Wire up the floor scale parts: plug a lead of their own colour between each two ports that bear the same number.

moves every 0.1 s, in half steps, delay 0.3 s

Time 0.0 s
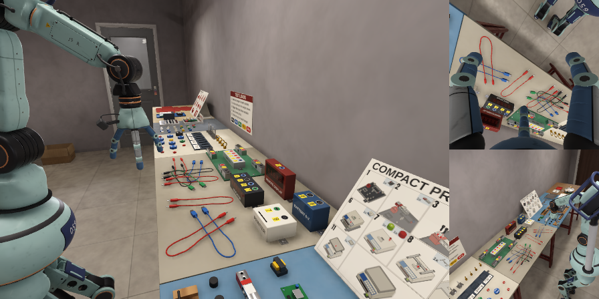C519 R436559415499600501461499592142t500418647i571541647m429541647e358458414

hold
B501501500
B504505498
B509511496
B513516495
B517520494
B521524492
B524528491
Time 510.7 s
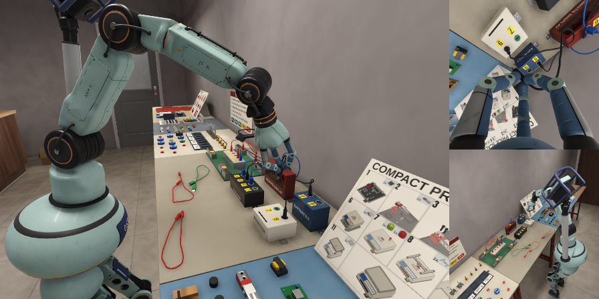C519 R548563407541588523572453552007t500484647i508504644m491504645e444474410

R575472516511510469500
R575498514508510475500
R573530512508512481500
R552566508509512493500
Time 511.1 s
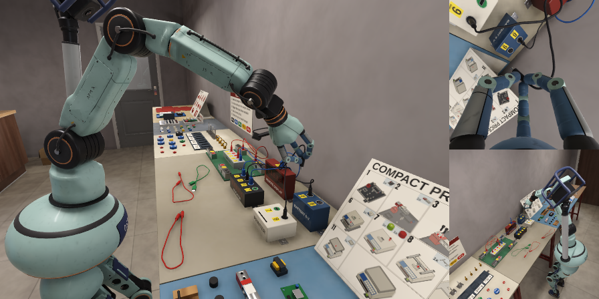C519 R564557410561574527562434542007t500484647i508504644m491504645e447477410

R526586504506508500500
R510574503504504504500
R502550502502502504500
R500522502
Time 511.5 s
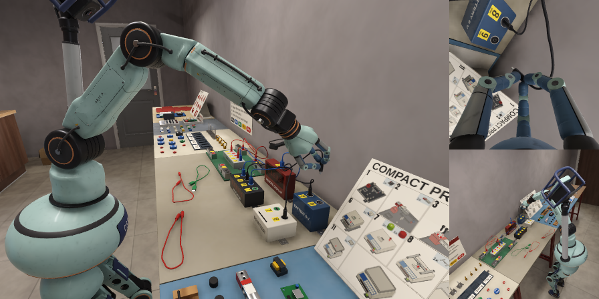C519 R576568412568568525560427533007t500484647i508504644m491504645e456486409

R498508500
hold
hold
hold
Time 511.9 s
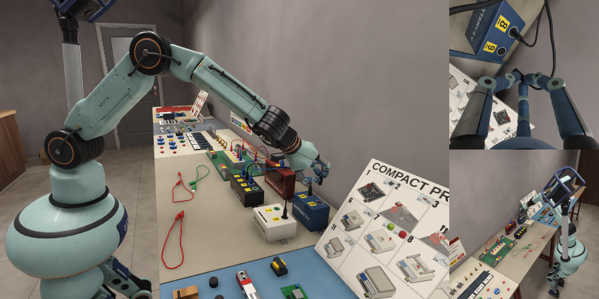C519 R576575412567569525562428532007t500484647i508504644m491504645e459488409

hold
hold
hold
R500522500506500496500
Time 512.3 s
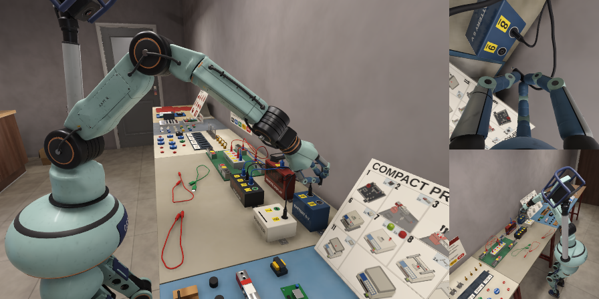C519 R576575412567569525562428532007t500484647i508504644m491504645e459488409

R498542500513500493500
R498552500515500491500
R498546500515498491500
R500528498509500493500
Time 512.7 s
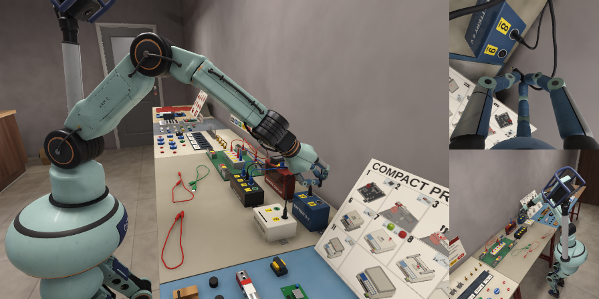C519 R576581412570565529559424528007t500484647i508504644m491504645e461490408

R500508498
R498502500500500500500
R500500500
hold
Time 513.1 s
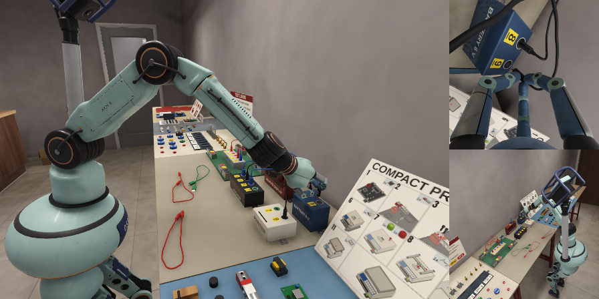C519 R576586412573560533556420524007t500484647i508504644m491504645e463494406

hold
hold
hold
hold
